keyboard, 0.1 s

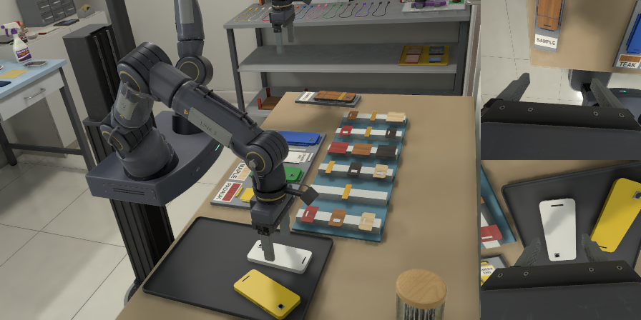R -12 664 781, 0 100 0, -46 0 -89, 74. L 90 484 1591, 0 100 0, -38 0 -92, 110. Base. Camera 712, -7 50 86, 99 14 0

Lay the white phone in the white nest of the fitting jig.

R> f4
